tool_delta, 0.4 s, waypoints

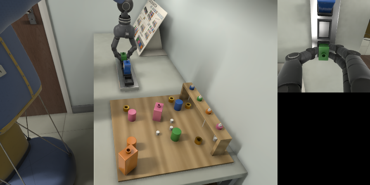R -60 465 922, -3 100 0, -99 -3 -17, 26, tips 0 -25 176, 15 23 178, -15 24 178. Base. Camera 531, 3 62 78, 100 -5 0

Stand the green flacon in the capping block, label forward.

R500500501500500500510t500494500i500506500m500506500 B500500500
